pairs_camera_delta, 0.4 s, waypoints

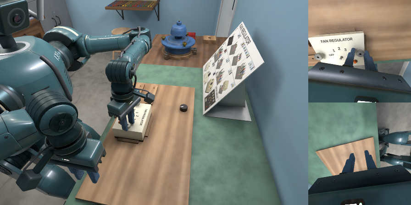R -159 174 430, 3 76 65, -98 -12 18, 30. L -91 75 633, 2 77 64, -49 56 -66, 27. Base. Camera 548, -3 -76 -65

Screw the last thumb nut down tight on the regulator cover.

R: position x=+1 y=+0 z=+1 rotation rx=+0.2 ry=+0.0 rz=+0.1 | L: position x=-1 y=-1 z=-1 rotation rx=-1.0 ry=-35.6 rz=-29.9 | base forward=+0 left=+0 turn_left=+0.0
